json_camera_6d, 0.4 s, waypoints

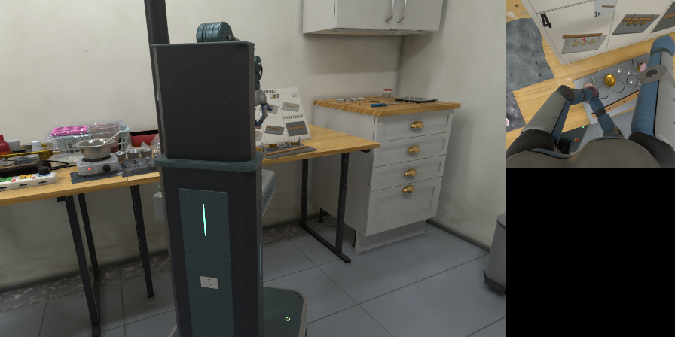R 18 -212 1466, 10 83 55, 83 23 -50, 0, tips 0 -9 157, 121 0 141, 0 10 157, -121 0 141. Base. Camera 391, -2 -95 -31
{"arm": {"position": [0.018, -0.212, 1.466], "rotation": [0.544, -0.513, 0.665, 0.833, 0.230, -0.503], "gripper": 0.000, "thumb": [0.000, -0.009, 0.157], "index": [0.121, 0.000, 0.141], "middle": [0.000, 0.010, 0.157], "ring": [-0.121, 0.000, 0.141]}, "base": [0.000, 0.000, 0.000]}

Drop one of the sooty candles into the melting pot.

{"arm": {"position": [-0.121, -0.229, 1.400], "rotation": [0.111, -0.642, 0.759, 0.993, 0.098, -0.063], "gripper": 0.000, "thumb": [0.000, -0.007, 0.157], "index": [0.120, 0.000, 0.142], "middle": [0.000, 0.008, 0.157], "ring": [-0.121, 0.000, 0.141]}, "base": [0.000, 0.000, 0.000]}
